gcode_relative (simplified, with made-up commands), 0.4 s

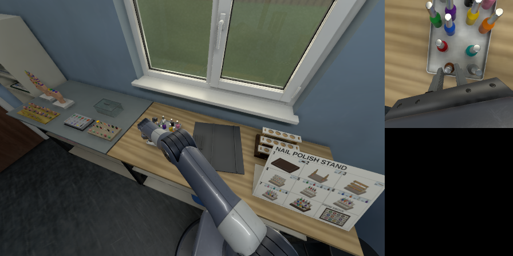R 466 595 64, 32 14 -94, 39 -92 0, 28. Base. Camera 15 182 810, 63 21 -75, 32 -95 0

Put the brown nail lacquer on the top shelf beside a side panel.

G91 G1 X0.0 Y-0.4 Z-0.2 A-0.1 B0.1 C0.4 S8.6
